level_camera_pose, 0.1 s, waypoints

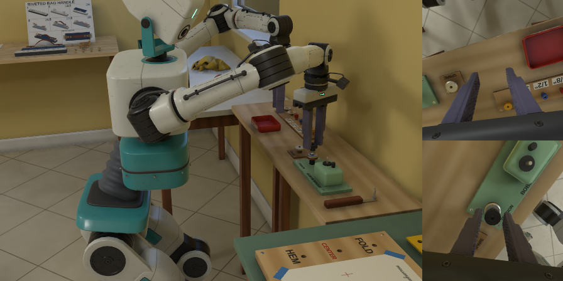R 277 568 1339, -1 100 0, -81 0 -58, 36. L 202 526 1546, 0 100 0, -7 0 100, 46. Base. Camera 648, -1 38 92, 100 3 0
R569642585499600500419500442036 L550632637500600500493500600046 B500500500

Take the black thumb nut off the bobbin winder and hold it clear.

R569642585500600501406500466036 L550631636500600500493500600046
